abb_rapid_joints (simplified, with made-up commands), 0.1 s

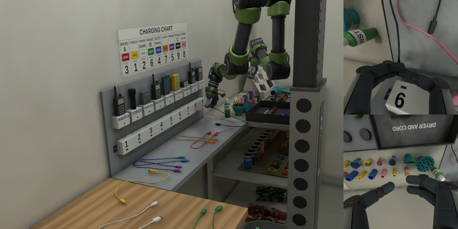R joints 55 -10 124 -14 -74 -141, 307 -538 218, 22 0 -97, 0 100 0, 21, tips 0 -20 130, 12 18 131, -12 18 131. L joints -54 28 56 -25 -91 -38, 462 -233 94, 20 -34 -92, 18 93 -31, 0, tips 0 5 126, 12 -2 126, -12 -16 137. Torso joints 816. Base. Camera -357 1669 646, 48 -83 -27, -87 -48 -6
T_ROB_R: MoveAbsJ [54.7,-9.9,123.8,-13.7,-74.4,-141.1], v10, fine, tool0;
T_ROB_R: g_MoveTo 21.2;
T_ROB_R: Set_thumb [0.0,-20.1,130.0];
T_ROB_R: Set_index [11.5,18.1,130.7];
T_ROB_R: Set_middle [-11.5,18.4,131.0];
T_ROB_L: MoveAbsJ [-53.9,28.2,55.6,-24.7,-90.9,-38.0], v10, fine, tool0;
T_ROB_L: g_MoveTo 0.0;
T_ROB_L: Set_thumb [0.0,4.9,125.8];
T_ROB_L: Set_index [11.5,-1.6,126.2];
T_ROB_L: Set_middle [-11.5,-16.2,136.8];
Set_torso [816.2];
Set_base [0.0,0.0,0.0];

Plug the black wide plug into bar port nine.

T_ROB_R: MoveAbsJ [54.7,-9.8,123.7,-13.7,-74.4,-141.2], v10, fine, tool0;
T_ROB_R: Set_thumb [0.0,-20.7,130.3];
T_ROB_R: Set_index [11.5,18.7,131.1];
T_ROB_R: Set_middle [-11.5,18.7,131.1];
T_ROB_L: MoveAbsJ [-53.2,28.4,54.8,-24.3,-89.4,-37.4], v80, fine, tool0;
T_ROB_L: Set_thumb [0.0,-2.1,122.8];
T_ROB_L: Set_index [11.5,2.4,124.2];
T_ROB_L: Set_middle [-11.5,9.8,114.7];
Set_base [-0.2,0.0,0.0];
